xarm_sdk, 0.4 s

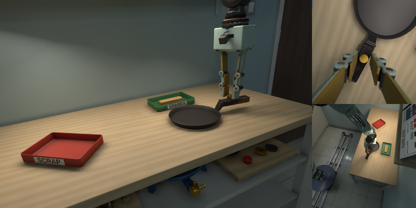R 772 389 888, 0 0 -100, 98 18 0, 34. Camera 241 927 1115, 87 -35 -34, -40 -91 -8
arm.set_servo_cartesian([772.1, 388.8, 887.9, 180.0, 0.1, 100.3])
arm.set_gripper_position(162)

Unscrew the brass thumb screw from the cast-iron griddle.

arm.set_servo_cartesian([771.4, 388.6, 887.9, 180.0, 0.1, 62.3])
